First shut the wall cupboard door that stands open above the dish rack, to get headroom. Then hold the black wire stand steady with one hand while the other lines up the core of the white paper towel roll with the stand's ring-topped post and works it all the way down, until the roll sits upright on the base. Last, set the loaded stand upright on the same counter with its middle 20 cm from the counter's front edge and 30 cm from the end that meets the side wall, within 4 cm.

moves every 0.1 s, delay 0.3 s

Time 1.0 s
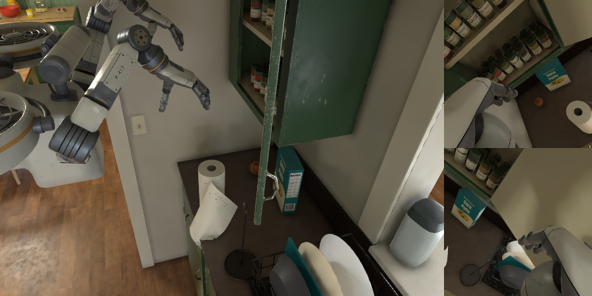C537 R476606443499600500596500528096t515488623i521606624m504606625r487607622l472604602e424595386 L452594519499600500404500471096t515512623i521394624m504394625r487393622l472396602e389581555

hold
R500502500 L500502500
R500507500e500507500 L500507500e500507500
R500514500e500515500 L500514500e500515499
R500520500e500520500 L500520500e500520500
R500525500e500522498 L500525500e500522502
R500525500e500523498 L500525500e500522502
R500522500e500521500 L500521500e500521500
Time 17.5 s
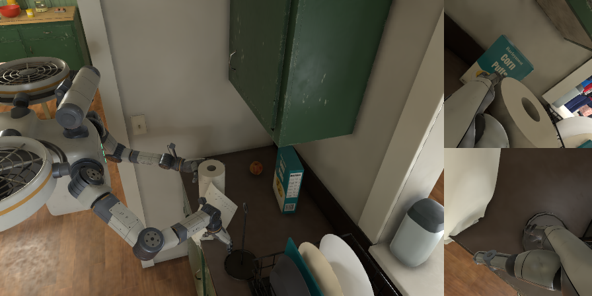C537 R491775446458589483582545534067t578552606i525634607m504633617r485627613l469607601e446703400 L490730509562509422422500438096t515533609i521373610m504372611r487372608l470377586e377731550

Rt492505499r500502497l499503496
Rt496502500i500501499l498505494 Lt500496504i500505504m500505504r500506505l501505505
Rt497501500i500501498r500501499
Lt500496503i500505504m500505504r500506504l501504504
Rt499501499 Li500505504m500505504r500506504l501502503
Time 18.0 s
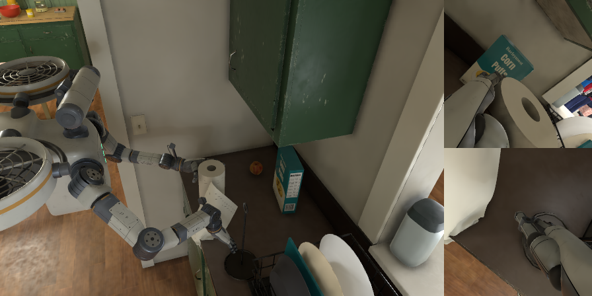C537 R491775446458589483582545534030t558603575i526643598m504653603r482644598l462618591e446703400 L490730509562509422422500438096t515533609i521373610m504372611r487372608l470377586e377731550

Ri500500499l501500500 Lt500498501i500505504m500505504r500506504l501502503
Rl501500500 Lt500499501i500499500m500505504l501504504
Ri500501499 Lt500504498i500497498m500505504r500505503l500505504
Rt501500500i501504495l499500500 Lt500505496m500505503r500505503l500505504
Rl499500500 Lt500504497m500506504r500505503l499500500
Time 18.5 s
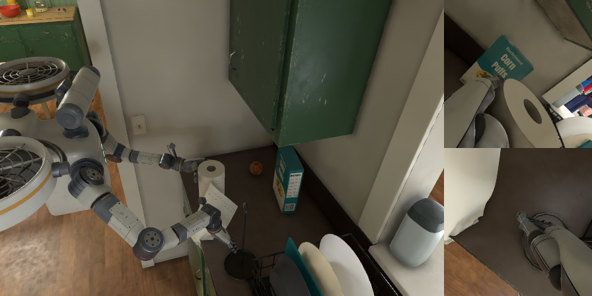C537 R491775446458589483582545534028t556604575i526640602m504653602r482645598l461621588e446703400 L490730509562509422422500438096t515528614i521381616m504381618r488383615l472384593e377731550

Rt501500500 Lm500506503r500504503l500498498
Rt498501500l500501499 Lm500506503r500505503l500498498
Rt499500500 Lm500506503r500505502
Rt498501500 Lt500498501i500503502m500501500r500500499
Rt500500499l500501499 Lt500489506i500508504m500503500r500498499
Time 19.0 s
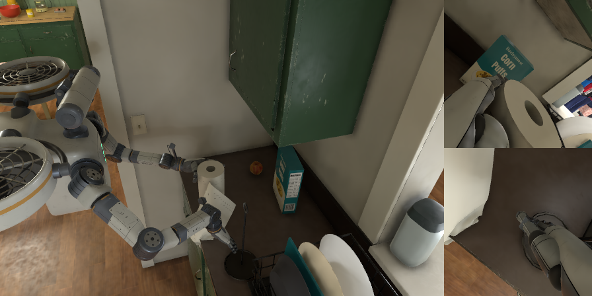C537 R491775446458589483582545534029t557603575i527641601m504653602r482645598l460621588e446703400 L490730509562509422422500438096t515532611i521378614m504390623r488390620l472386595e377731550

Rl500502497 Lt500479511i500514506m500506500l500500501
Rl500501499 Lt501474511i499515506m500509501
Rt501500500 Lt501480507m500508501
Rl499500500 Lt501480504i500512504m500516502r500506502l500501501
Rl500500499 Lt500481504i500512504m501518502l500501501
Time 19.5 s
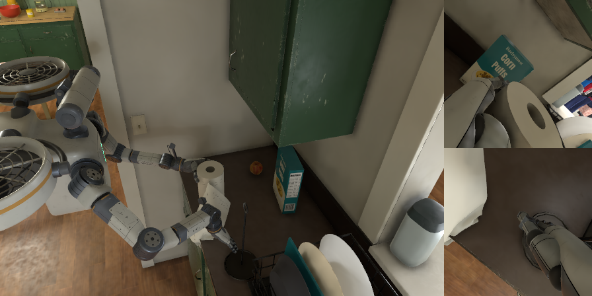C537 R491775446458589483582545534028t555604574i527641601m504653602r482645598l461622587e446703400 L490730509562509422422500438096t515516620i521391620m504392624r488390620l472386595e377731550

Lt500481503i500514505m501520502r500507501
Lt499479503i500514504m501520500r500506500l500501501
R500504499l500499500 L499495499t500472504i500517506m501523499r500509500l500501501
R501512499l499503496 L496487498i500517505r500506501
R501516499 L493479497r500506501l500501501
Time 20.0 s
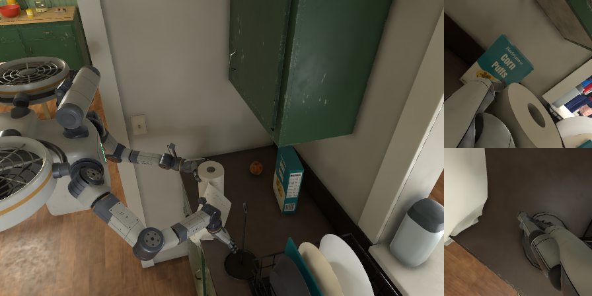C537 R491775446458589483582545534028t556604574i527641601m504653602r482645598l461620589e446703400 L490730509562509422422500438096t515511622i521397623m504397626r488397621l472387596e377731550

R500516499 L491475496t501472504i499515503m501515500
R500513499 L491476496i499510502
R500509499 L492478496t504472504r500502500l500507505e499496506
R500506500 L494484497t507473504e500497505
R499505500 L497491498e500499502
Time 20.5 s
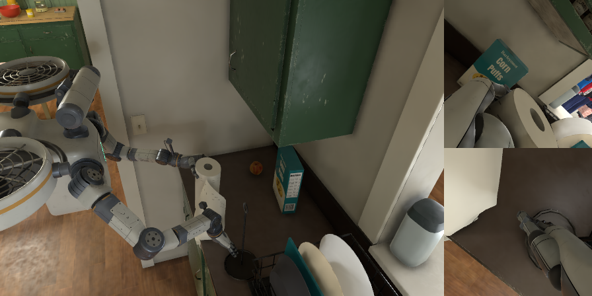C537 R492782445458589482582545534028t556604574i527641601m504653602r482645598l461620588e445705402 L487721507562510422422500438091t511510622i521403627m504405625r487403622l472388597e376730552

R499505500 Lt508474503r500503501l500503502
hold
hold
hold
Lt506476502l499502501
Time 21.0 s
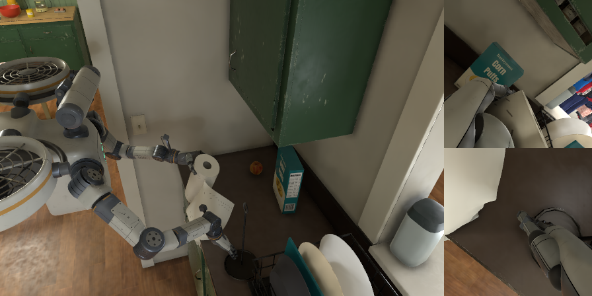C537 R492784445458589482582545534028t556604574i527641601m504653602r482645598l461620588e445706403 L485717506562510422422500438090t513509623i521403627m504405626r487403622l472394601e376729553

hold
hold
Li498509502m501514500l499499499
hold
hold
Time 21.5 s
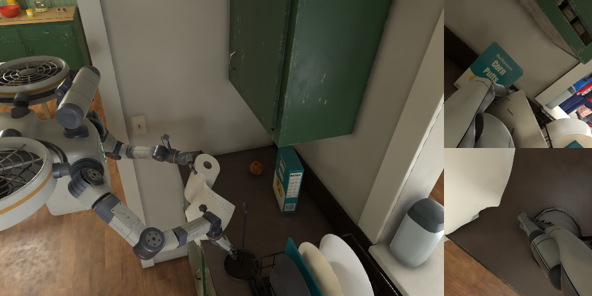C537 R492784445459589482582545534028t556604574i527641601m504653602r482645598l461620588e445706403 L485717506562510422422500438089t514507623i521402627m503405626r487403622l472396602e376729553

hold
Lt505478502m501513499l501499500
hold
hold
Lt505478502i499511502m502513500l500503502
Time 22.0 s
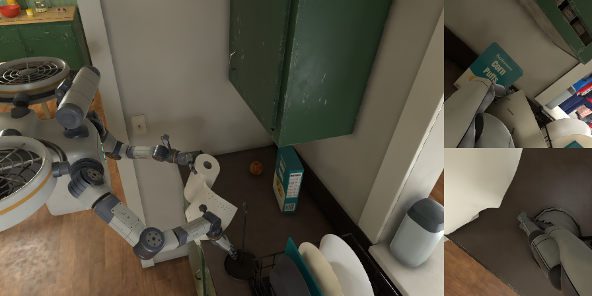C537 R492784445459589482582545534028t556604574i527641601m504653602r482645598l461620588e445706403 L485716506562510422422500438090t514507623i520400626m503405626r487404622l471394601e376729553

hold
Lt504478502l499504502
hold
hold
Li499510502l500497498
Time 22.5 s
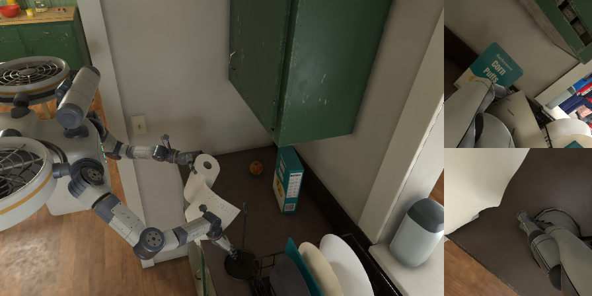C537 R492784445459589482582545534028t556604574i527641601m504653602r482645598l461620588e445706403 L485717506562510422422500438090t515508623i520400626m503406626r487404623l472396602e376729553

hold
hold
hold
hold
R493492498 L502507501497500498500
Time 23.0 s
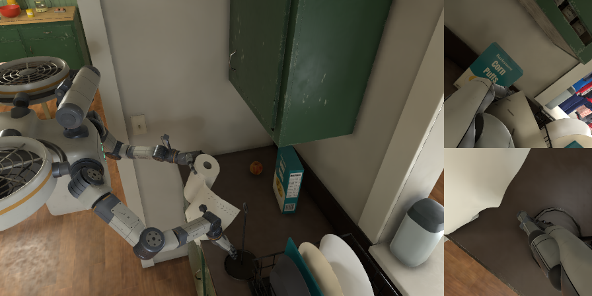C537 R492784445459589482582545534028t556604574i527641601m504653602r482645598l461620588e445706403 L485716506562510422422500438090t514508623i520400626m503406626r487404623l471395601e376729553

R486486495500501500500 L505515502494500496500
R483486494501505498500 L505517503491500495500t504478502i499509502r500502501
R484490496503509496500 L505515504489500494500
R486495497504512495500 L506514505488500493500
R488498497505514494500 L506514506487500492500t501478502i500508502m501511500r499500500
R488500498506515494500 L506512507487499492500
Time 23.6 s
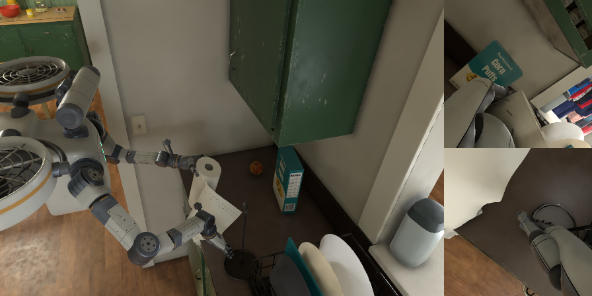C537 R485779444461591487586541530028t556604574i527641601m504653602r482645598l461620588e441704394 L487722507562495422422499438090t516508623i519400626m504406626r487405623l471395601e374732546

R487500498505515494500 L505509506488499493500
R488500498505515493500 L504506504491500495500
R488500498505515493500 L503503503494500497500t500479502m501513499r501502500
R487500498506515493500
R487500498506515493500 L500500500
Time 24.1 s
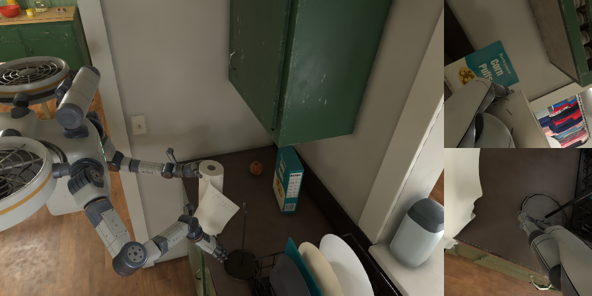C537 R479779444470595503595530510028t556604574i527641601m504653602r482645598l461620588e434703387 L490727510560472425422497438090t516507623i520399626m504405627r486404623l471395601e376735539

R487500498505515494500e489499492
R488500498505515494500 L500500500
R488500499506515493500
R487500499506516493500
R487500498505516493500 L500499500499500499500
